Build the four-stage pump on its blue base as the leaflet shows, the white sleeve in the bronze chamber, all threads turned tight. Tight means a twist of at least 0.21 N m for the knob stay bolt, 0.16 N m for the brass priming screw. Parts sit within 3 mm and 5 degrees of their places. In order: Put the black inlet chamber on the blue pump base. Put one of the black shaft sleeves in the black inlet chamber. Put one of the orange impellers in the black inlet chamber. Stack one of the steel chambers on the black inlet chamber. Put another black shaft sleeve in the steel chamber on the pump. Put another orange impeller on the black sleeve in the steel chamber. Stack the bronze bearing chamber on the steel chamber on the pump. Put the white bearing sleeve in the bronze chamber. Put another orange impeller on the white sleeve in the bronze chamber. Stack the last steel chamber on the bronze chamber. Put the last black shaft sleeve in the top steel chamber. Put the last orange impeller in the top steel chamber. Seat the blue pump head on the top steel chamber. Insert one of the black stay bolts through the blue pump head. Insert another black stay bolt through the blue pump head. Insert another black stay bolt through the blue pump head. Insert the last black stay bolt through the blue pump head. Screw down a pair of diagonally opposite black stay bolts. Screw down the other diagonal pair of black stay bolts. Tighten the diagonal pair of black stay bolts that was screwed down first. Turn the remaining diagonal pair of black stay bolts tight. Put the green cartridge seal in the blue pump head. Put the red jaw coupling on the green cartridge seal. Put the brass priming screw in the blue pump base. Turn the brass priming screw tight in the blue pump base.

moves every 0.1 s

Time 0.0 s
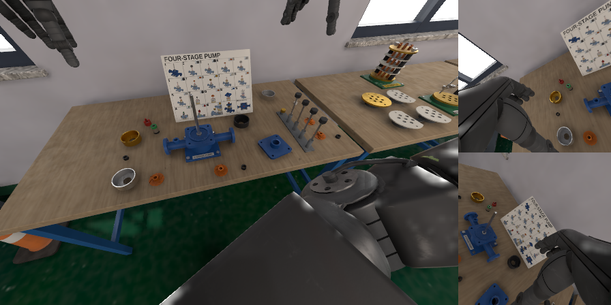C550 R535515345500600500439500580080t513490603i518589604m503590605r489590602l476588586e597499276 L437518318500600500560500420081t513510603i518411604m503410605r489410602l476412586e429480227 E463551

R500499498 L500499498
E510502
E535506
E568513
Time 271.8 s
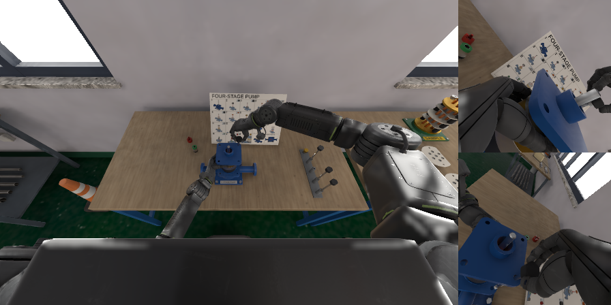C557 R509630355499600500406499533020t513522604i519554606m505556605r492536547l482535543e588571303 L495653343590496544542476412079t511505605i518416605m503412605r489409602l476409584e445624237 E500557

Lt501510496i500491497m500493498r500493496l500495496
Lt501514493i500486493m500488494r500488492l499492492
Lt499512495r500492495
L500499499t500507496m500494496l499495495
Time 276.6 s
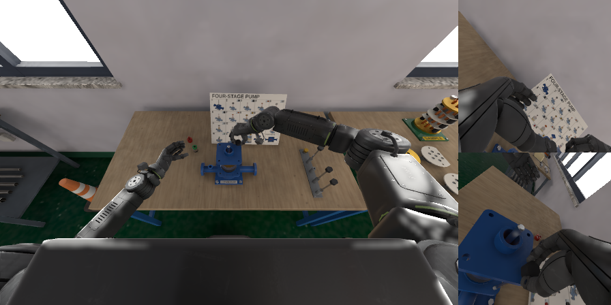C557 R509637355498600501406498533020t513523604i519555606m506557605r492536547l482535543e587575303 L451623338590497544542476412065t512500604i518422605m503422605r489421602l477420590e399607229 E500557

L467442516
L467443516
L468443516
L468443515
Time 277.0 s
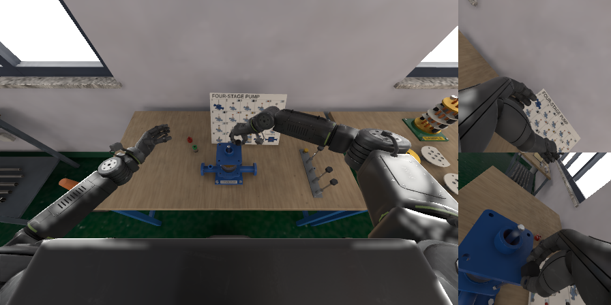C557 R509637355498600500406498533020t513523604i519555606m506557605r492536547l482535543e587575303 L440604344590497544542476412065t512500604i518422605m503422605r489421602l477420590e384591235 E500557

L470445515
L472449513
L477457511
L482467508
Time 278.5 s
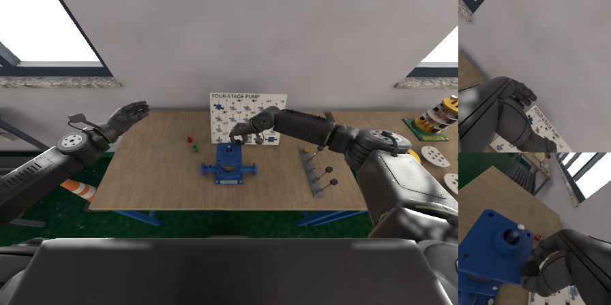C557 R509637355498600501406498533020t513522604i519554605m506556605r492536547l482535543e587575302 L429585349590497544542476412065t512500604i518422605m503422605r489421602l477420590e375572240 E500557

hold
L502499499
L505496498502503503500
L511491495506507507500
L518487492510511513500e501502504
L524485489514515519500e502505505
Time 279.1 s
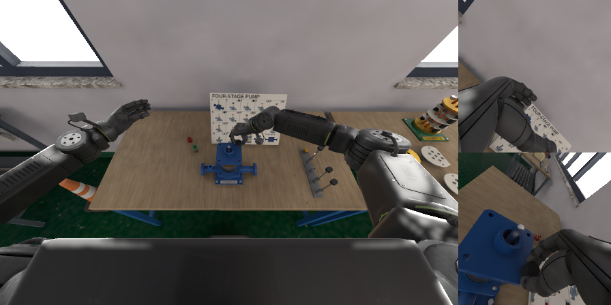C557 R509637355498600501406498533020t513522604i519554605m506556605r492536547l482535543e587575302 L431583348592501538538483409065t512500604i518422605m503422605r489421602l477420590e375572240 E500557

L526487487516518526500e502505507
L525491487516520533500e502505509
L519498489516518539500e503506510
L510504494514514543500e503505511
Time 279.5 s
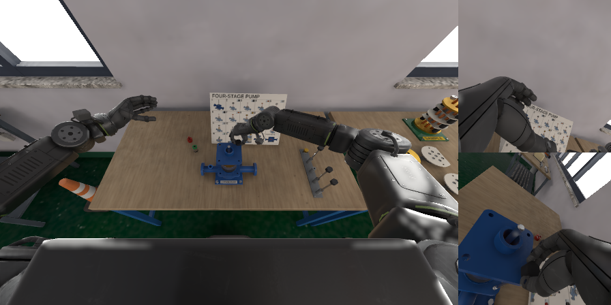C557 R509637355498600501406498533020t513522604i519554605m506556605r492536547l482535543e587575302 L439580344594528520518510402065t512500604i518422605m503422605r489421602l477420590e375573242 E500557

L498508500513508544500e503504511
L488508507511502543500e502503511
L480505511510497540500e502503510
L477501513508494534500e502503509
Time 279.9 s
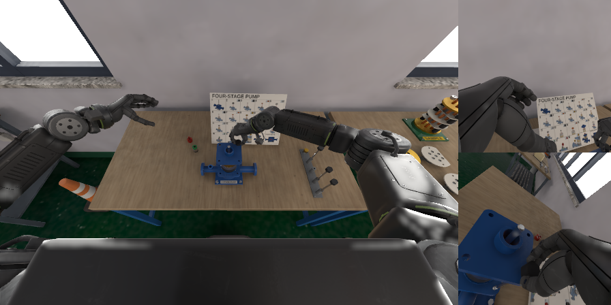C557 R509637355498600501406498533020t513522604i519554605m506556605r492536547l482535543e587575302 L436584345571567521502528404065t512500604i518422605m503422605r489421602l477420590e376574246 E500557

L478498512507493527500e502502508
L483497508505494518500e501500505
L490497504503496510500e501501504
Rt502520494 L496498501501498505500
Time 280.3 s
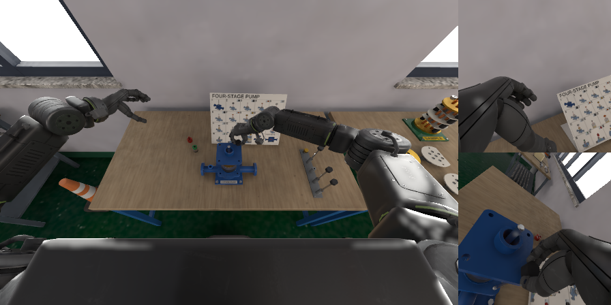C557 R509637355498600501406498533020t513522604i519554605m506556605r492536547l482535543e587575302 L429584349551581530501534406065t512500604i518422605m503422605r489421602l477420590e376574247 E500557

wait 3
Rt501514497i499492498m499493498
Rt500503500i500498500m500498500
Rt500499500i500501500m500501500
R502502499t500499500i500501500m501501500
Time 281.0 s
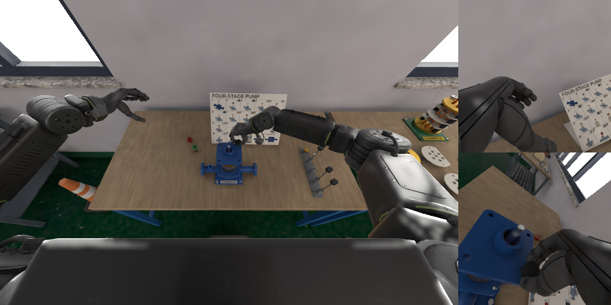C557 R509637355498600500406498533022t513521605i520555606m506557605r492536547l482535543e587575302 L428584349549581530501534406065t512500604i518422605m503422605r489421602l477420590e376574248 E500557

Rt500498500i500502500m500502500
Rt500498500i500502500m500502500
Rt500495500i499507500m500506500r500500501l500500501
Ri500507499m500505500r500497503l500499503
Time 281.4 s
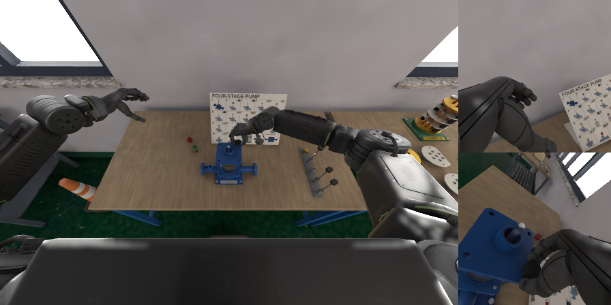C557 R509638355498600500406498533028t513519605i520559606m506561605r492536547l482535543e587576302 L428584349549581530501534406065t512500604i518422605m503422605r489421602l477420590e376574247 E500557

R501499498t500497500i500504500m500502500r500498505
Rr500499503l501499504
R501496499m499499500r500500502l500500503
R501486499i500499500r500500502
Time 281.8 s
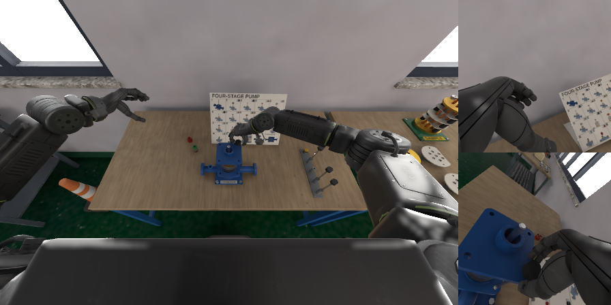C557 R509638355498600500406498533034t513516605i520563606m506563605r492534551l482534547e587575302 L428584349549582530501534406065t512500604i518422605m503422605r489421602l477420590e376574247 E500557

R501475499
R501465499r500500502l500500501
R505461499500501500500t500498500i500502500m500502500r500500502
R517460499500503500500r500500503l501499502
